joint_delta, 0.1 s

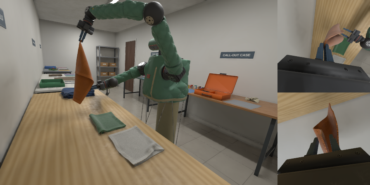R joints 57 37 -69 131 -10 -98 75, 736 -96 1017, 96 -15 -22, 15 99 0, 36. L joints 132 17 -103 87 110 -85 156, 784 -73 1388, 37 0 -93, -93 1 -37, 5. Torso joints 630. Base. Camera 984 1009 1264, -55 -80 -24, -83 55 6

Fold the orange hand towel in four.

R499501498500495502500479 L500500500500500500502495 B500500500
